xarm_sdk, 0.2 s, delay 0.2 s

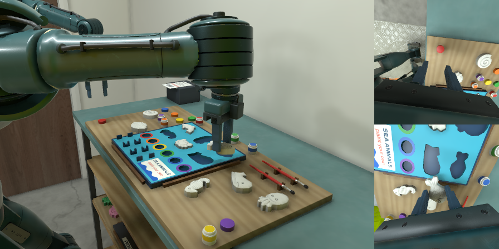R 492 -228 95, -1 0 -100, 95 30 -1, 39. L 356 249 134, 0 0 -100, 98 -21 0, 41. Base. Camera 3 -742 431, 55 75 -38, 81 -59 1
right.set_servo_cartesian([491.7, -228.1, 95.5, -179.5, 0.1, 107.3])
right.set_gripper_position(305)
left.set_servo_cartesian([356.4, 248.8, 134.5, 179.9, -0.2, 77.7])
left.set_gripper_position(315)
base.move(0.0, 0.0, 0.0)

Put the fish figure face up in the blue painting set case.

right.set_servo_cartesian([546.4, -176.2, 72.2, -180.0, -0.2, 76.5])
right.set_gripper_position(229)
left.set_servo_cartesian([356.4, 249.0, 134.7, 179.9, -0.2, 77.7])
base.move(-0.2, 0.0, 0.0)
